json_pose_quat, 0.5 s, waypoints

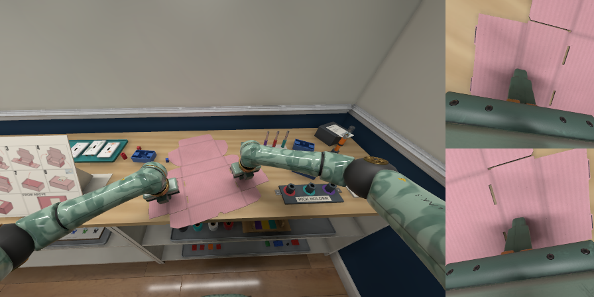R 554 -101 17, 26 6 -96, 28 -96 2, 0. L 466 208 17, 26 7 -96, 28 -96 1, 0. Base. Head -2 43. Camera 151 -3 572, 73 -3 -68, -3 -100 0
{"right": {"position": [0.554, -0.101, 0.017], "rotation": [0.011, -0.981, -0.141, -0.133], "gripper": 0.000}, "left": {"position": [0.466, 0.208, 0.017], "rotation": [0.015, -0.981, -0.143, -0.133], "gripper": 0.000}, "base": [0.000, 0.000, 0.000], "head": [-0.035, 0.752]}

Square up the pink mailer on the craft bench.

{"right": {"position": [0.604, -0.099, 0.029], "rotation": [0.011, -0.981, -0.142, -0.129]}, "left": {"position": [0.466, 0.208, 0.015], "rotation": [0.017, -0.981, -0.143, -0.130]}, "head": [-0.032, 0.752]}
